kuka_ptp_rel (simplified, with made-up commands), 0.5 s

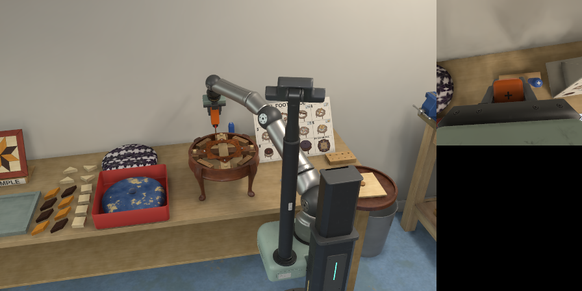R joints -17 50 26 41 -36 73 40, 735 285 261, 42 -4 -91, -8 -100 0, 42. Torso joints 408. Base. Camera -1094 515 1224, 84 -11 -53, -16 -99 -5

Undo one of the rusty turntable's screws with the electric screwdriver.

PTP_REL {A1 4.34, A2 -10.27, A3 0.48, A4 21.90, A5 1.37, A6 -10.02, A7 4.86}
GRIP(31.8)
